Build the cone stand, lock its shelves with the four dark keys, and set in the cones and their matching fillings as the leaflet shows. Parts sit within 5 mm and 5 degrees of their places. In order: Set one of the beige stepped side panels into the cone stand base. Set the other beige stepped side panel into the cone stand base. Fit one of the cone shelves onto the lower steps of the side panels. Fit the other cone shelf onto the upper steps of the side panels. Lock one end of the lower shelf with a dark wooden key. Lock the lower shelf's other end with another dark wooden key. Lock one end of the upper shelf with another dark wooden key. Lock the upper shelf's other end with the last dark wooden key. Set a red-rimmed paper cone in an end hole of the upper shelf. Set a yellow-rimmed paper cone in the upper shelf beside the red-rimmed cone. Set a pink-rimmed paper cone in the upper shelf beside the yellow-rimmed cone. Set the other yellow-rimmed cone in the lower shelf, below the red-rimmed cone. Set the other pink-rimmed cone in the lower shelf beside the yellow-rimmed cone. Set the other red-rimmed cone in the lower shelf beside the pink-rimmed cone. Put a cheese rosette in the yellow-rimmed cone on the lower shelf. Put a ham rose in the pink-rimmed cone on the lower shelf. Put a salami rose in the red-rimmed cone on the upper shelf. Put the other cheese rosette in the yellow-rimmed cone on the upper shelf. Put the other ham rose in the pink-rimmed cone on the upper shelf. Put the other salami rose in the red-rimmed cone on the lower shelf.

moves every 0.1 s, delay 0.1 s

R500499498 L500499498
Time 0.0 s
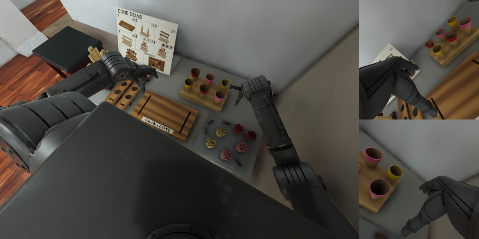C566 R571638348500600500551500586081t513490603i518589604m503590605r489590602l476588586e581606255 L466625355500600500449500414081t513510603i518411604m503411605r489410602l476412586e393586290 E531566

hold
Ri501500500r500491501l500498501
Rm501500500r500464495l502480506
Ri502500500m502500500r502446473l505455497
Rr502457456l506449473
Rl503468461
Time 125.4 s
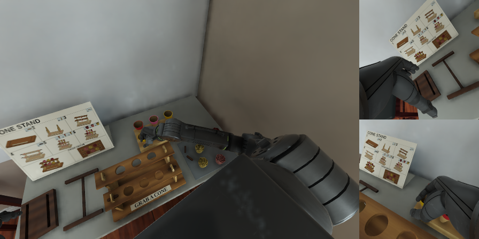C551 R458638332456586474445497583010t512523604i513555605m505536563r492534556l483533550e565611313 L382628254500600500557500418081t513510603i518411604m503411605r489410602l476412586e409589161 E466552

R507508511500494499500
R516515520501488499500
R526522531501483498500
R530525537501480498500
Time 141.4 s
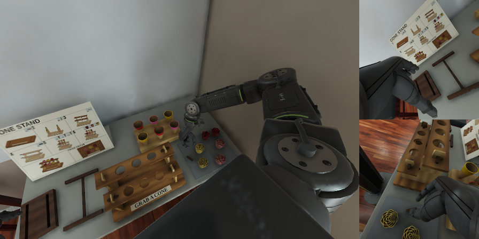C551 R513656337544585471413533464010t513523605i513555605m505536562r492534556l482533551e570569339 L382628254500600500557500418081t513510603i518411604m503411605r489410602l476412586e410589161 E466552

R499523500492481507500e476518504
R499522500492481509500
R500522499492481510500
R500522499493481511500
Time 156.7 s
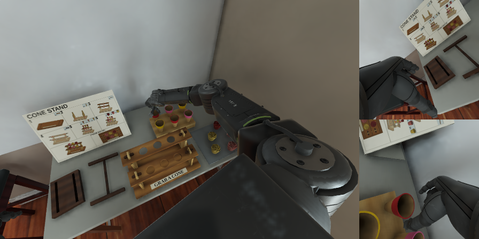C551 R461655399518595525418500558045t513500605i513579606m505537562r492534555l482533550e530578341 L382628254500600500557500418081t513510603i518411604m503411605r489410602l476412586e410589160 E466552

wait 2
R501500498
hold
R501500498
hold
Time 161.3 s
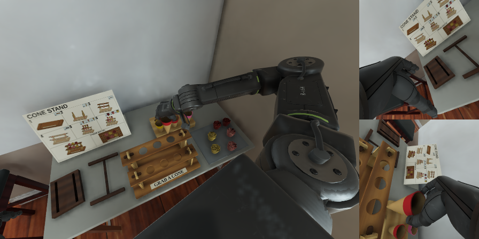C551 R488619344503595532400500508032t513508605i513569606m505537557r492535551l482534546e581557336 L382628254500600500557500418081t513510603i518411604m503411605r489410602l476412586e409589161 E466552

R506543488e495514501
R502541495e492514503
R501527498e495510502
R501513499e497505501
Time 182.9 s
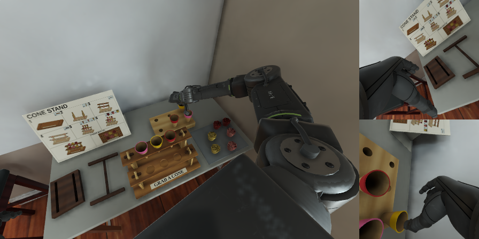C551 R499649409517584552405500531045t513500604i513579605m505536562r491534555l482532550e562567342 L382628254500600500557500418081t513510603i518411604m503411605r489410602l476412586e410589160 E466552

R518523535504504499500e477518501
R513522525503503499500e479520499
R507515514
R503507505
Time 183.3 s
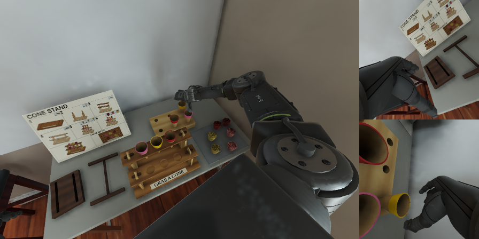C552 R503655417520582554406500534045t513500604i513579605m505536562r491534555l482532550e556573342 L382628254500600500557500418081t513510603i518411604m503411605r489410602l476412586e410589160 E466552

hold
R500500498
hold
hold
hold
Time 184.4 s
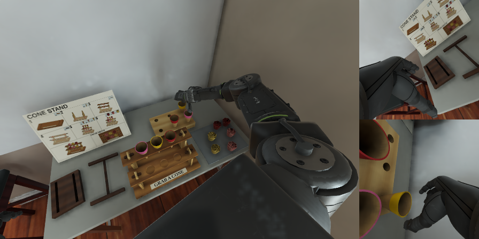C551 R503656418520582554406500534045t513500604i513579605m505536562r491534555l482532550e555574342 L382628254500600500557500418081t513510603i518411604m503411605r489410602l476412586e410589160 E466552

R502520498t500504500i500497500
R502525498t500506500i500495500
R502521499t500506500i500495500
R501512499t500506500i500495500
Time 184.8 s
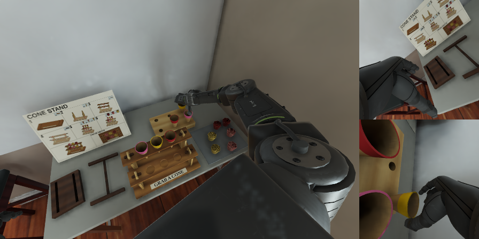C551 R503664418520582554406500534037t513505604i513574605m505536562r491534555l482532550e552580341 L382628254500600500557500418081t513510603i518411604m503411605r489410602l476412586e410589160 E466552

R501505499t500505500i500495500
Rt500504500i500495500
Rt500504500i500495500
Rt500500501i500499500
Rt500504500i500495500m500500499r500500499
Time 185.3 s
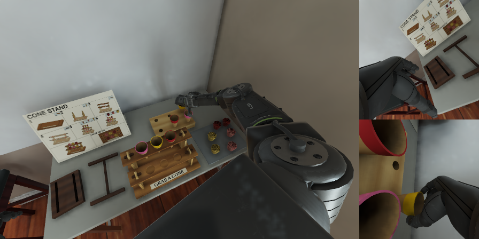C551 R503664418520582554406500534032t512509604i513570605m505536562r491534555l482532550e551581340 L382628254500600500557500418081t513510603i518411604m503411605r489410602l476412586e410589160 E466552

Rm500500497r500500498l501501498
Rt500505500
R501493499t501505500m500500497r500500498
R501485499m500500498r500501498l500500498
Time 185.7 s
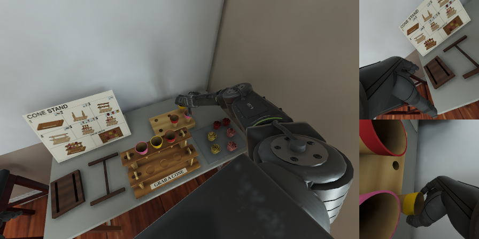C551 R503663418520582554406500534031t513509604i512569605m505536559r492534553l482533548e551581340 L382628254500600500557500418081t513510603i518411604m503411605r489410602l476412586e410589160 E466552

R500469499t500505500
R500459498
R501465498
hold
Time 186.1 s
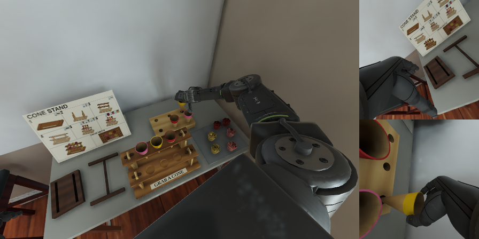C551 R503653418520582554406500534031t512509605i512569605m505536558r492534552l482533546e557572342 L382628254500600500557500418081t513510603i518411604m503411605r489410602l476412586e410589160 E466552

R501494499
hold
hold
R497490489500499500500
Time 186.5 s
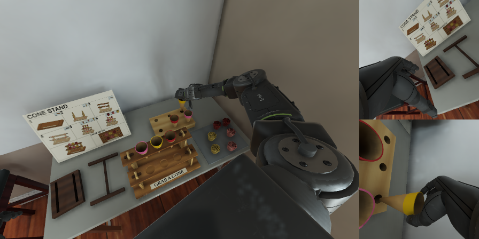C552 R503651417520582554406500534031t512509605i512569605m505536558r492534552l482533546e557570343 L382628254500600500557500418081t513510603i518411604m503411605r489410602l476412586e410589160 E466552

R494480477500498500500
R490470466501497500500
R488465459500496500500
R486461455500495501500
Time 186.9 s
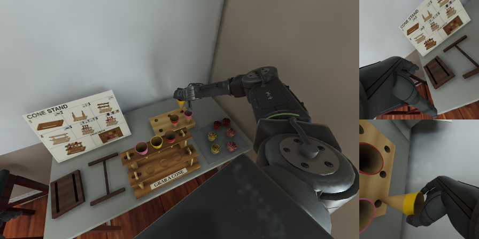C551 R499642406518581555405500531031t512509605i512569605m505536558r492534552l482533546e566566341 L382628254500600500557500418081t513510603i518411604m503411605r489410602l476412586e410589160 E466552

R485460453500495500500e523478495
R485460454500495500500
R486462457500496500500
R491474470
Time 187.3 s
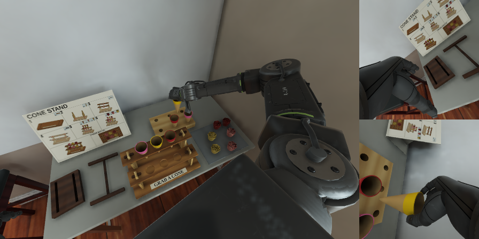C551 R495629393515581556403500526031t512510605i512569605m505536558r492534552l482533546e573559339 L382628254500600500557500418081t513510603i518411604m503411605r489410602l476412586e410589160 E466552

R496487484
hold
R501499499
hold
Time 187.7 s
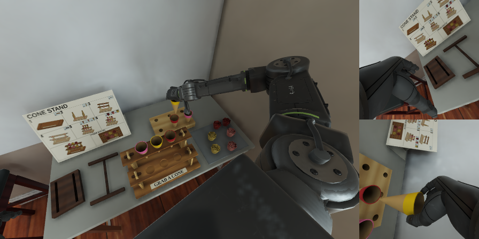C551 R494626389514581556403500525031t512510605i512569605m505536558r492534552l482533546e575558339 L382628254500600500557500418081t513510603i518411604m503411605r489410602l476412586e410589161 E466552

B499500500
B491496500
B477489500
B464483500
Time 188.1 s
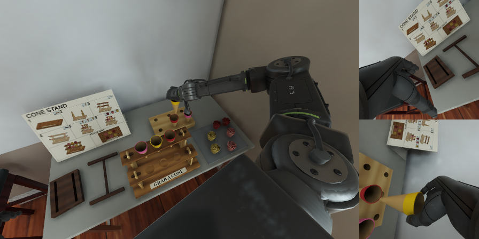C552 R495626388515582556403501525031t512510605i512569605m505536558r492534552l482533546e577557338 L384629253501600500557499418081t513510603i518411604m503411605r489410602l476412586e411589160 E466552

B457480500
B458480500
R501500499500499500500 B467484500
B483491500
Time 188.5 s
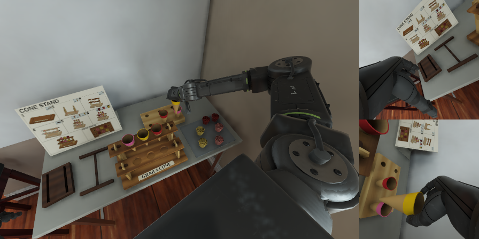C551 R493625390514581557403499525031t512510605i512569605m505536558r492534552l482533546e572558341 L381627254499600500557501418081t513510603i518411604m503411605r489410602l476412586e407589162 E466552

hold
hold
hold
hold
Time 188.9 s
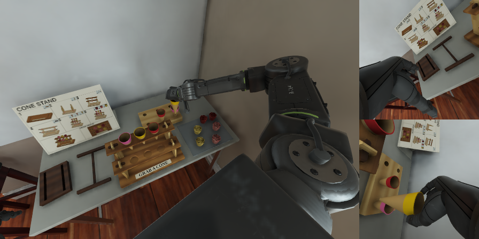C552 R494627389515582556403501524031t512510605i512569605m505536558r492534552l482533546e577557338 L383628253501600499557499418081t513510603i518411604m503411605r489410602l476412586e412589159 E466552

hold
hold
hold
hold
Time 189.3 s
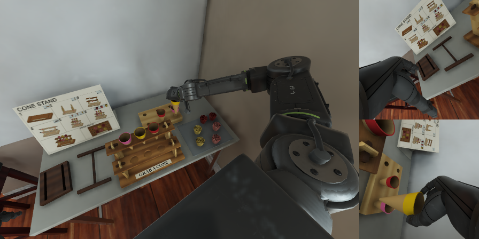C551 R493626389514581556403500524031t512510605i512569605m505536558r492534552l482533546e574558340 L382627254500600500557500418081t513510603i518411604m503411605r489410602l476412586e409589161 E466552

hold
hold
hold
hold
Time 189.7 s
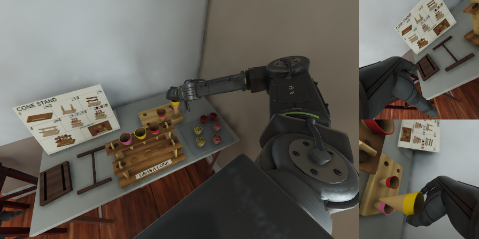C551 R494626389514581556403500524031t512510605i512569605m505536558r492534552l482533546e575558339 L382628254500600500557500418081t513510603i518411604m503411605r489410602l476412586e410589160 E466552

R498491488500499500500
R493482477500498500500
R488473465500497500500
R486467457500496500500
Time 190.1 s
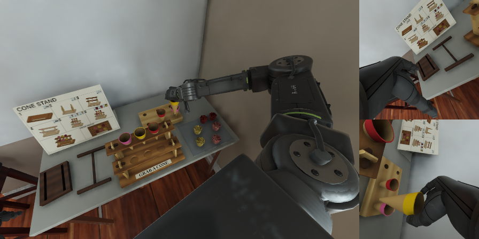C551 R492621383513581557403500523031t512510605i512569605m505536558r492534552l482533546e576556338 L382628254500600500557500418081t513510603i518411604m503411605r489410602l476412586e410589160 E466552

R485465452500495500500
R485467448500495500500
R483475444500495500500
R482485441500495500500e485498507
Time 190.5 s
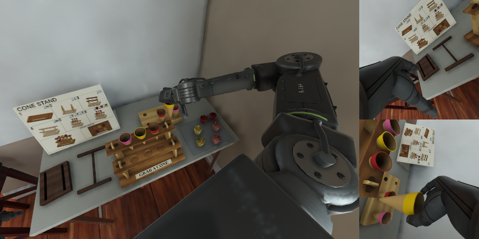C551 R486610366510581558401500517031t512510605i512569605m505536558r492534552l482533546e577554338 L382628254500600500557500418081t513510603i518411604m503411605r489410602l476412586e410589161 E466552

R481499440500495500500e478501511
R481511442500495500500e471509512
R483524447500495500500e470517512
R486536453500495500500
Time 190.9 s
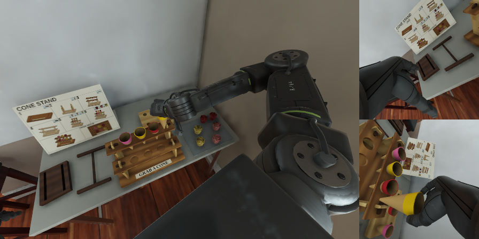C551 R479614345506581559401500511031t512510605i512569605m505536558r492534552l482533546e569556342 L382628254500600500557500418081t513510603i518411604m503411605r489410602l476412586e410589161 E466552

R491548465499496500500
R494555476500496501500
R498557487e485532498
R500555494
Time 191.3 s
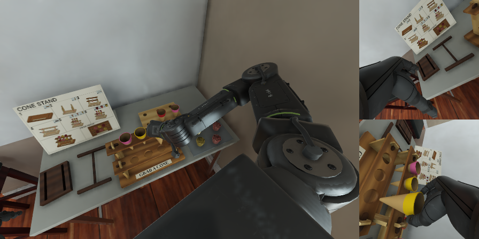C551 R476633337504581559400500507031t512510605i512569605m505536558r492534552l482533546e561568343 L382628254500600500557500418081t513510603i518411604m503411605r489410602l476412586e410589161 E466552

R501549498
R501540499
R501526499499500500500
hold
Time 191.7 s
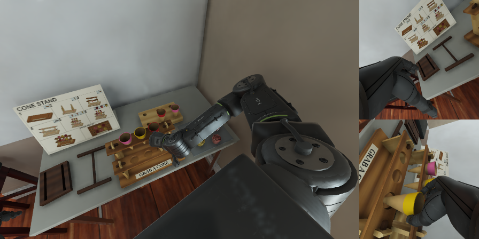C551 R476646336504581559400500506031t512510605i512569605m505536558r492534552l482533546e558575341 L382628254500600500557500418081t513510603i518411604m503411605r489410602l476412586e410589161 E466552

R501503499
hold
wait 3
R502499500
hold
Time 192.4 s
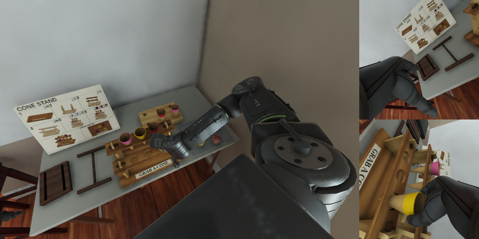C551 R476646336504581558400500507031t512510605i512569605m505536558r492534552l482533546e558576341 L382628254500600500557500418081t513510603i518411604m503411605r489410602l476412586e410589161 E466552

hold
hold
R500509500
R499518500500500499500
R500522500e491510498
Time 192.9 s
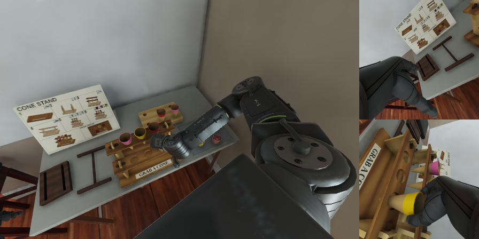C551 R476647337504581558400500507031t512510605i512569605m505536558r492534552l482533546e557577341 L382628254500600500557500418081t513510603i518411604m503411605r489410602l476412586e410589161 E466552

R501519500e492508498
R501513499
R501507499t499503500i501496500m500500499
R501503499t500501500i500499500m500500499
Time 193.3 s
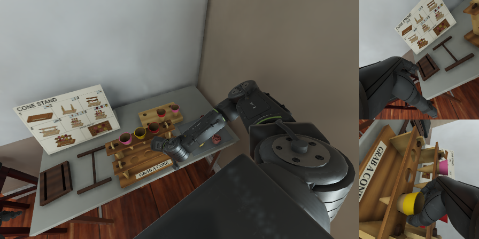C551 R476654337504581558400501507031t512510605i512569605m505536558r492534552l482533546e556580340 L382628254500600500557500418081t513510603i518411604m503411605r489410602l476412586e410589161 E466552

Rt500499500i500501500m500500501
Ri500502500m500500501
Rt500498500i500502500
Rt500497500i500502500
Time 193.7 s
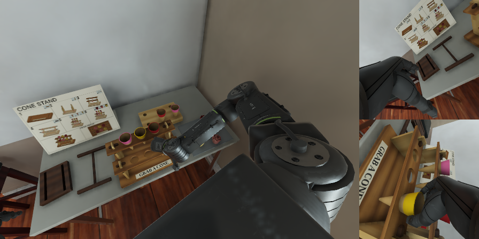C551 R476654337504581558400501507033t512508605i513571605m505536558r492534552l482533546e555580340 L382628254500600500557500418081t513510603i518411604m503411605r489410602l476412586e410589161 E466552

Rt501494500i500505500r500500501l500500501
Rt501493500i500507500m500500502r500500502
Rm500500503r500499502l501499502
R501498500t500497500m500500503r500500502l501499502
